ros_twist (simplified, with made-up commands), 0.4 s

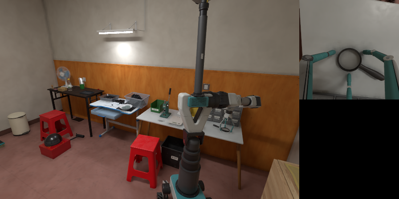R 498 -609 68, 0 0 -100, 83 57 0, 104, tips 0 -58 200, 51 29 199, -51 29 200. Base. Camera -931 429 933, 94 -11 -32, -11 -99 1

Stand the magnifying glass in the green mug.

twist: {linear: {x: 0.000, y: 0.000, z: 0.000}, angular: {x: 0.00, y: 0.00, z: 0.00}}
gripper: {position: 0.078}
thumb: {thumb_x: 0.000, thumb_y: 0.035, thumb_z: 0.000}
index: {index_x: -0.034, index_y: -0.020, index_z: 0.000}
middle: {middle_x: 0.031, middle_y: -0.017, middle_z: 0.000}
cmd_vel: {linear: {x: 0.000, y: 0.000}, angular: {z: 0.000}}
